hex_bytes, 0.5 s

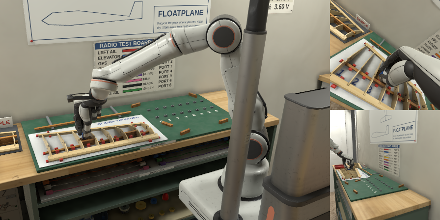R -288 609 1168, -6 100 2, -53 -5 85, 8, tips 22 51 177, 33 81 178, 9 81 178, -14 59 84, -31 57 76. Camera 669, 2 40 92, 100 -4 0

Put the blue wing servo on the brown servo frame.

80380784A800800800FFF800800800800800800800800800800800800800800800
